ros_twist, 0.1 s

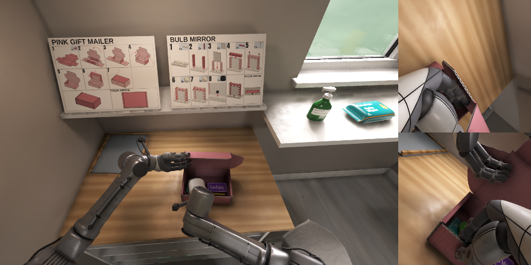R 481 39 822, 0 0 -100, 99 14 0, 0, tips 17 44 134, 25 59 135, 6 57 135, -11 55 131. L 592 75 968, 24 -97 6, -33 -3 94, 51, tips 13 -15 134, 23 -79 135, 7 -84 135, -11 -85 131. Base. Head 2 45. Camera 134 5 1574, 71 3 -70, 4 -100 0

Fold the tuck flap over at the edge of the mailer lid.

right_twist: {linear: {x: 0.000, y: 0.000, z: 0.000}, angular: {x: 0.00, y: 0.00, z: 0.00}}
right_gripper: {position: 0.000}
right_thumb: {thumb_x: 0.000, thumb_y: 0.000, thumb_z: 0.000}
right_index: {index_x: 0.000, index_y: 0.000, index_z: 0.000}
right_middle: {middle_x: 0.000, middle_y: 0.000, middle_z: 0.000}
right_ring: {ring_x: 0.000, ring_y: 0.000, ring_z: 0.000}
left_twist: {linear: {x: -0.008, y: -0.001, z: -0.106}, angular: {x: -0.14, y: 0.47, z: 0.15}}
left_gripper: {position: 0.042}
left_thumb: {thumb_x: 0.000, thumb_y: -0.022, thumb_z: -0.006}
left_index: {index_x: 0.000, index_y: 0.000, index_z: 0.000}
left_middle: {middle_x: 0.000, middle_y: 0.000, middle_z: 0.000}
left_ring: {ring_x: 0.000, ring_y: 0.000, ring_z: 0.000}
cmd_vel: {linear: {x: 0.000, y: 0.000}, angular: {z: 0.00}}
head: {pan: 0.00, tilt: 0.00}
